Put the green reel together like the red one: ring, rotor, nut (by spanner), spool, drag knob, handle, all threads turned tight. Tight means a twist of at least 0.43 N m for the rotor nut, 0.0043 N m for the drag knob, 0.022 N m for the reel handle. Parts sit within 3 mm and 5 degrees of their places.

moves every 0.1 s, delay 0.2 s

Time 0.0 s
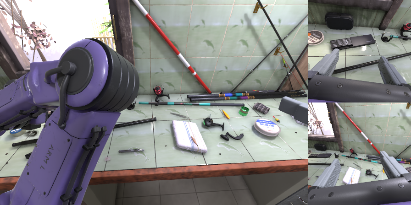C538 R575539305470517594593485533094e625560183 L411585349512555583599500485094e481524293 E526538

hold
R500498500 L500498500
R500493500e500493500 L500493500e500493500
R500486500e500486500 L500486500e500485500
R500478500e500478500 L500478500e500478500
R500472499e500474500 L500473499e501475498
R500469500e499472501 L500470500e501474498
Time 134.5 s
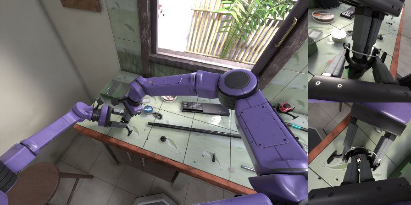C551 R466648345462592494453486587009e558567316 L466651345592539505507496400062e388605267 E491550

R500501500478556496500e496492499
R500501500478556496500
R500501500477555496500
R500501500477555496500
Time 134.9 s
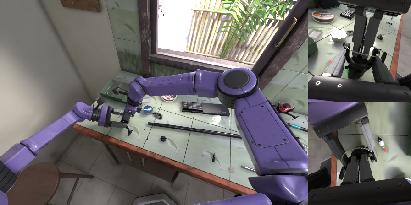C551 R465648345462592494521515597009e557565315 L466651345592539505507496400062e388605267 E491550

R500500501477556496500
R500500501477556496500e494490498
R500501500477556496500
R500501500478555496500
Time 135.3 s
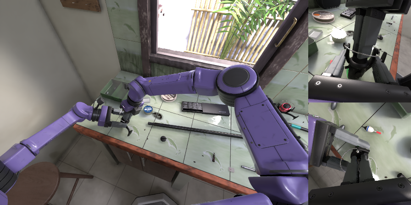C551 R466648345462592494577535553009e556563315 L466651345592539505507496400062e388605267 E491550

R500501500478555496500
R500500500477556496500
R500500500477556496500
R500500500477556496500
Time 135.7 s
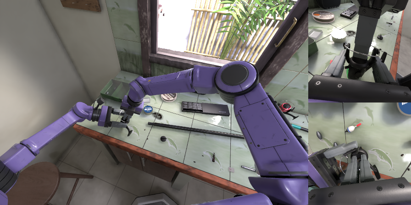C551 R466648345462592494591537480009e554560314 L466651345592539505507496400062e388605267 E491550

R500500500477555496500e491489496
R500501500477555496500
R500501500477555496500
R500501500477556496500
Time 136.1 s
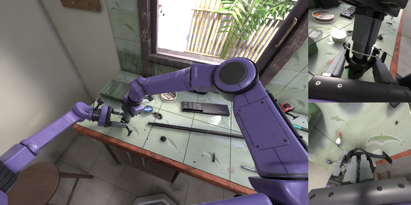C551 R466648345462592494554517418009e551556313 L466651345592539505507496400062e388605267 E491550

R499500500478552496500
R499500500485536497500
hold
R500501500498505500500
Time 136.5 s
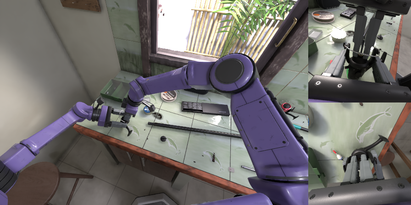C551 R466648345462592494488489401010e548553312 L466651345592539505507496400062e388605267 E491550

hold
hold
R499500500500500500512
hold
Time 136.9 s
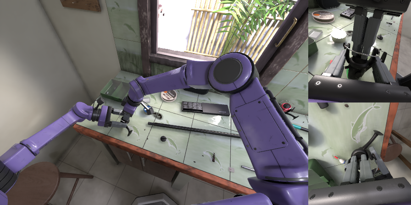C551 R466648345462592494473483405010e547552311 L466651345592539505507496400062e388605267 E491550

hold
R500499501
R500497501499499500500
hold
hold
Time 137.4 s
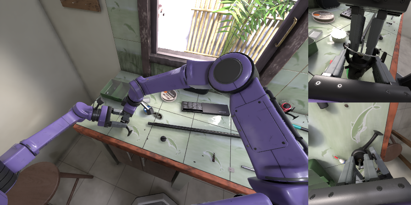C551 R466647345462592494473483405022e547552311 L466651345592539505507496400062e388605267 E491550

R501497500
hold
hold
hold
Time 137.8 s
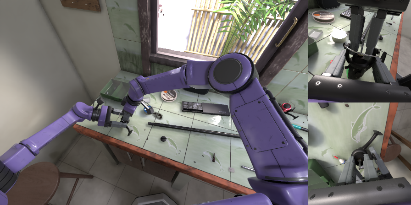C551 R466647345462592493474482405022e547552311 L466651345592538505507496400062e388605266 E491550

R500498500500500500492
hold
L500500500
hold
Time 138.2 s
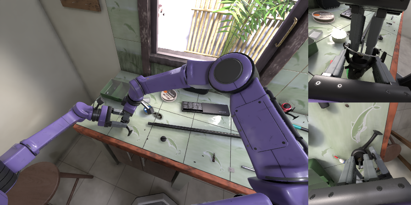C551 R466647345462592493474482405014e548552311 L466651345592538505507496400062e388605267 E491550

hold
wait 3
R506487501
R512473501503497501500
R518463501513485501500 L498499498503500496500
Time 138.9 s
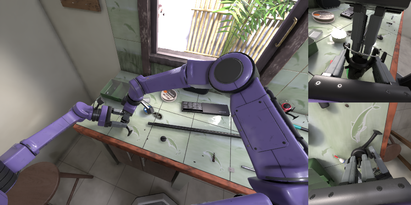C551 R466646345462592493474482405014e548551311 L466651345592539505507496400062e388605267 E491550

R520462498523472501500e523461486 L496498497506500492500
R520463496530463499500 L494497495509500487500
R520464493532461497526 L493495494510501485500
R521465490533461495500 L492488494511501483500
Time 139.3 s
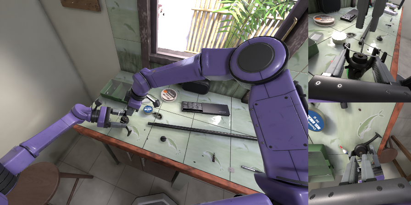C551 R472634345462592502496500400014e554542308 L465650344594532506507500400062e388607265 E491550

R522466489533461493500 L492479495510500483500
R523467487533461491500 L492468497507500483500
R523467486532462489500 L493461497503500484500
R523467486532463486500 L500455496500500489500
